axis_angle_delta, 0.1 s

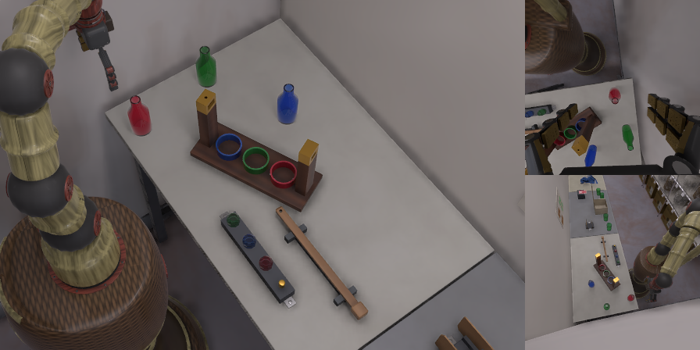R 190 391 322, -1 -1 -100, -16 99 -1, 131. Base. Camera 178 -769 1756, 17 46 -87, 95 -33 1

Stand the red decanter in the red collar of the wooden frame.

position: 1.7 0.7 -2.6; rotation: 0.04 -0.05 1.00 9.0; gripper: 9.1
base: 0.0 0.0 0.0
